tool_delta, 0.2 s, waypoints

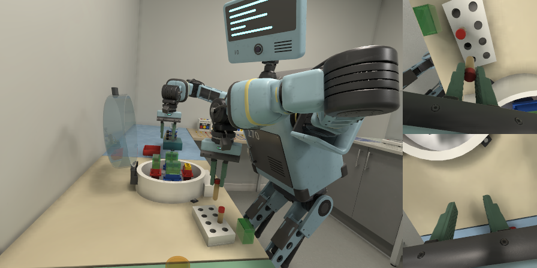R -144 196 990, 0 100 0, -98 0 -17, 41. L 72 236 585, 0 100 0, -97 0 24, 17. Base. Camera 366, 2 17 99, 99 -10 0

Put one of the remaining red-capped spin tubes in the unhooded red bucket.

R500500499500500500500 L420565480500500518497 B500500500
